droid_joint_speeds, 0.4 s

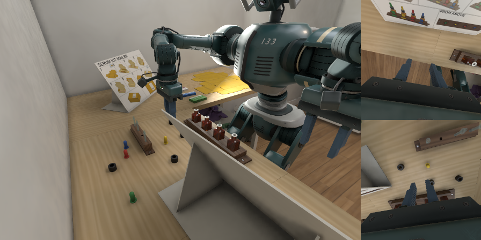R joints 99 20 -96 91 -81 87 -109, 461 -37 144, 0 0 -100, 0 -100 0, 24. L joints 93 92 -74 132 102 -104 42, 292 362 193, 1 0 -100, 0 -100 0, 47. Torso joints 363. Base. Camera 708 501 454, -41 -77 -49, -87 49 -4

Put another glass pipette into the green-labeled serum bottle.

[-0.15, -0.05, -0.04, -0.73, -0.08, -0.02, -0.67, 0.78, 0.00, 0.00, 0.00, 0.00, 0.00, 0.00, 0.00, 0.57, 0.001, 0.000, 0.000, 0.000]
